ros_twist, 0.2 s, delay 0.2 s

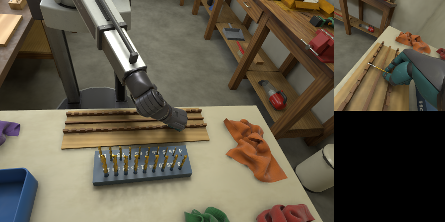R 529 358 826, -28 4 -96, 12 99 0, 0, tips 20 41 122, 21 56 121, 6 29 74, -9 26 81, -17 28 71. Base. Camera 988 141 1468, -61 24 -75, 19 97 15

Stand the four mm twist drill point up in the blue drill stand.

twist: {linear: {x: 0.000, y: 0.000, z: 0.000}, angular: {x: 0.00, y: 0.00, z: 0.00}}
gripper: {position: 0.000}
thumb: {thumb_x: 0.000, thumb_y: 0.000, thumb_z: 0.000}
index: {index_x: 0.000, index_y: 0.000, index_z: 0.000}
middle: {middle_x: 0.000, middle_y: 0.000, middle_z: 0.000}
ring: {ring_x: 0.000, ring_y: 0.000, ring_z: 0.000}
little: {little_x: 0.000, little_y: 0.000, little_z: 0.000}
cmd_vel: {linear: {x: 0.000, y: 0.000}, angular: {z: 0.00}}
